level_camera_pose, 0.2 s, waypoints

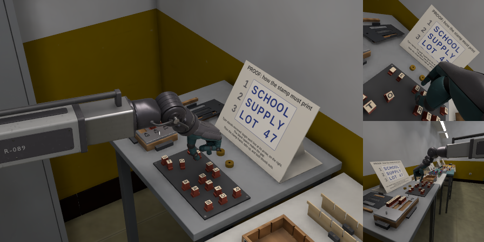R 28 888 1144, -1 100 1, 84 0 54, 9, tips 15 28 122, 15 68 123, 6 36 86, -8 31 78, -18 32 70. Base. Camera 963, -2 56 83, 100 4 0
R507722536499600501584500554009t500500500i500500500m500500500r500500500l500500500 B500500500

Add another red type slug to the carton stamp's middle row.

R515722526499600501584500554009m500500499r500500499l501500500
